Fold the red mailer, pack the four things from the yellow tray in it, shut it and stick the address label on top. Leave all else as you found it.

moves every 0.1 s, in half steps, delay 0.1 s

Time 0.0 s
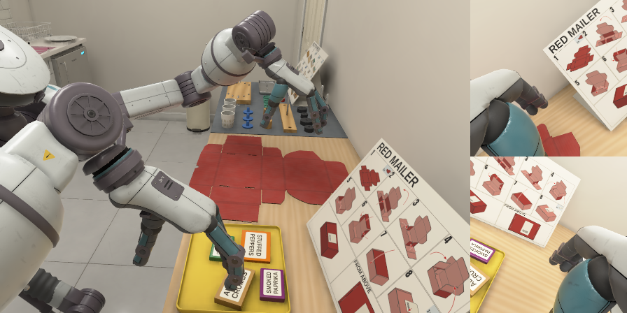C527 R485592344501600500598499482119t521486652i530630654m506630655e405582255 L541585460499600500401499517119t522514652i530370654m506370654e464589548

hold
R500496500 L500496500
R498486501e512510506 L500484500e509506488
R498472501e517510509 L498470501e511504484
R500462500e516498511 L498462501e509494483
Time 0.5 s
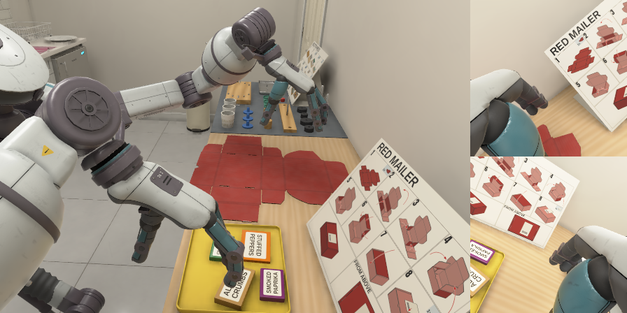C527 R485590344501600501598499482119t521486652i530630654m506630655e406582256 L540582460499600500401499517119t522514652i530370654m506370654e465589547

R500454500e517488512 L497454500e510486480
R498444501499500498500e518482514 L499444498e510478477
R500444500e515476513 L500444500502500499500e510472480
R500456500e510476510 L500456500e505474486
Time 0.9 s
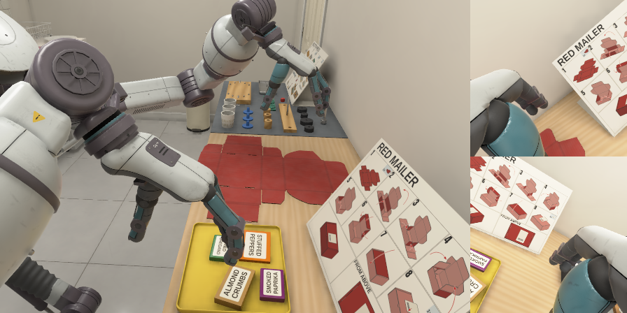C527 R485578344502600501598498482119t521486652i530630654m506630655e409580258 L540571460500600500401500517119t522514652i530370654m506370654e467586543

R500462500e507476510 L500462500500500500500e501474489
R500460500e506472508 L502460499e501470489
R501458502e506470508 L500458500e501468489
R501456502e507470510 L500454500e503468488
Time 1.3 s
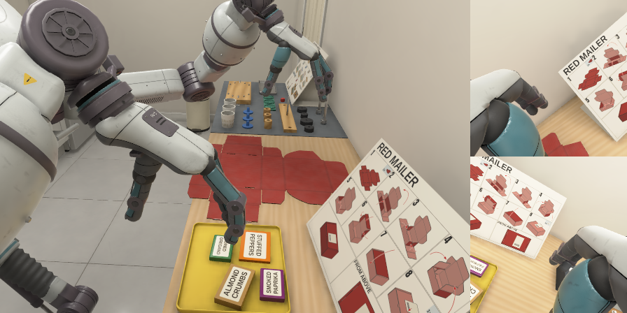C527 R485569344501600500598499482119t521486652i530630654m506630655e411575260 L540562460500600500401500517119t522514652i530370654m506370654e468580540

R500456500e506470508 L500454500e503468488
R499460498e506474508 L500460500e501470489
R500462500e503474508 L500464500e500472490
R501458502e506470511 L500458500e501468489
